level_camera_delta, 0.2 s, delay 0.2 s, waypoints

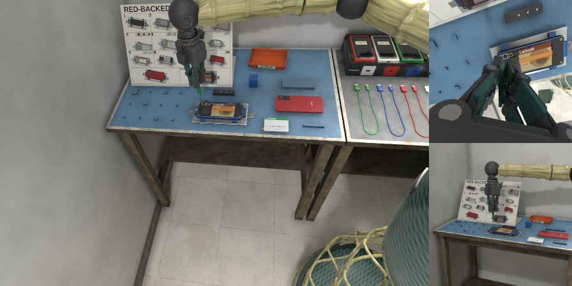R -119 628 728, 0 100 0, 76 -1 -65, 6. Base. Camera 1585, -8 81 59, 100 9 0

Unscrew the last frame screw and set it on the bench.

R500508500500413500494 B500500500
